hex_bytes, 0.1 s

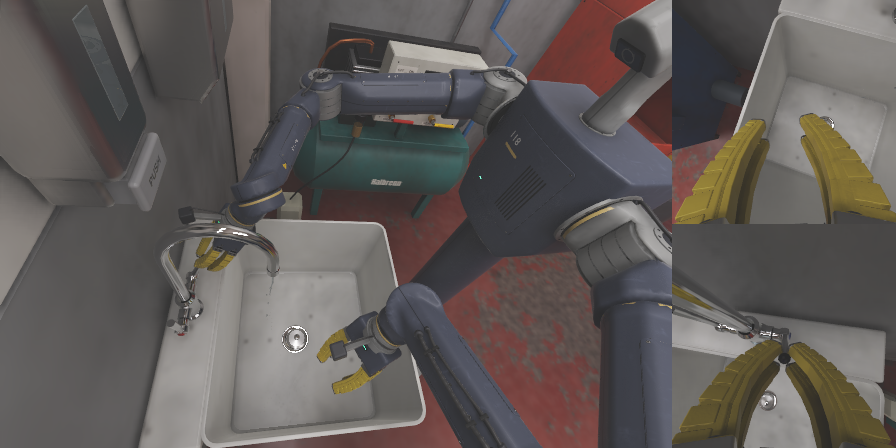R -185 652 335, -50 84 -20, -17 14 98, 8. L 118 661 118, -41 88 -23, -49 0 87, 42. Camera 1623, 15 80 59, 98 -18 0

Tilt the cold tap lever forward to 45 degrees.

7B17FF80A800800800F20800800800800800800A1B
